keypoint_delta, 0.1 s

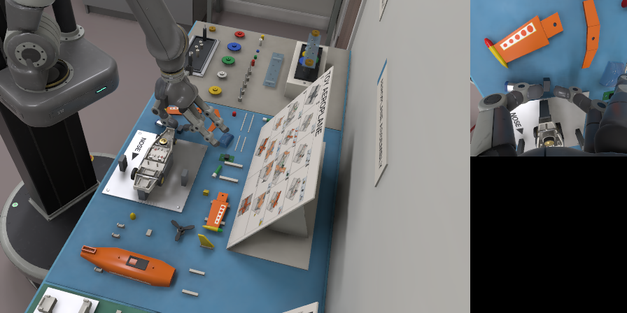R -95 868 875, 9 99 -5, 91 -10 -39, 17, tips 0 -21 158, 30 124 157, 0 19 160, -30 123 158. Base. Camera 887, 5 75 66, 100 -7 0

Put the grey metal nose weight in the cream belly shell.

R500502500496501502504500499t500500500m500500500r500502499 B500500500
